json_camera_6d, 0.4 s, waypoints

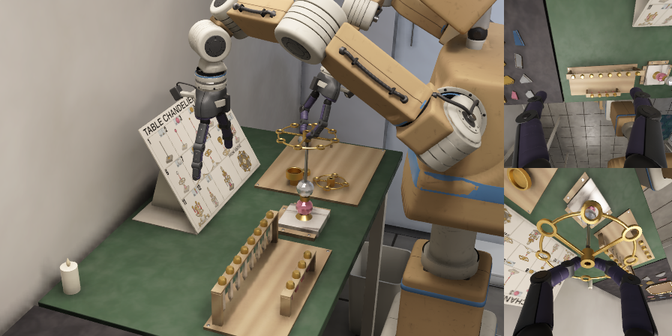R 134 -88 1674, -36 89 27, 41 41 -81, 15, tips 0 -17 145, 0 15 145. L -77 -22 1364, 0 89 45, 38 -42 82, 126, tips 0 75 146, 0 -74 147. Base. Camera 934, 0 -89 -45
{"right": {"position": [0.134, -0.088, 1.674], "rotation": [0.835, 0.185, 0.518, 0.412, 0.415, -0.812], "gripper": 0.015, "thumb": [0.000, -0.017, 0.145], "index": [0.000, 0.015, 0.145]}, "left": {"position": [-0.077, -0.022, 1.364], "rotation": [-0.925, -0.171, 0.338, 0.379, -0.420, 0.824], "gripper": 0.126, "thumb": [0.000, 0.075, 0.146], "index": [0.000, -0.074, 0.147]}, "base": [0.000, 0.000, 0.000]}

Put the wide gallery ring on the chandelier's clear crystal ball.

{"right": {"position": [0.134, -0.037, 1.699], "rotation": [0.835, 0.184, 0.518, 0.412, 0.414, -0.811], "gripper": 0.000, "thumb": [0.000, 0.003, 0.136], "index": [0.000, -0.015, 0.130]}, "left": {"position": [-0.077, -0.022, 1.364], "rotation": [-0.925, -0.171, 0.338, 0.379, -0.421, 0.824], "gripper": 0.126, "thumb": [0.000, 0.075, 0.146], "index": [0.000, -0.074, 0.147]}, "base": [0.000, 0.000, 0.000]}
